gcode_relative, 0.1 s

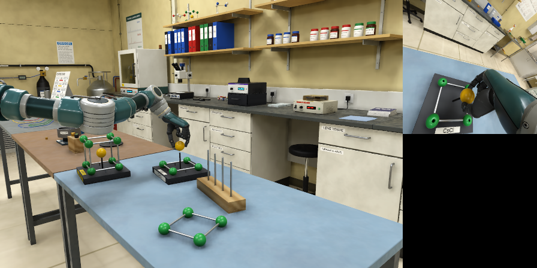R 711 -183 130, 0 0 -100, 90 -44 0, 20, tips 15 22 124, 16 71 126, 7 45 63, -10 43 56, -22 42 51. Base. Camera 102 -1274 421, 54 82 -20, 83 -55 -2

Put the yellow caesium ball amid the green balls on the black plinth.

G91 G1 X0.1 Y0.6 Z-1.4 A0.0 B0.0 C0.0 S5.1
M100 (thumb) 1.7 -0.4 0.1
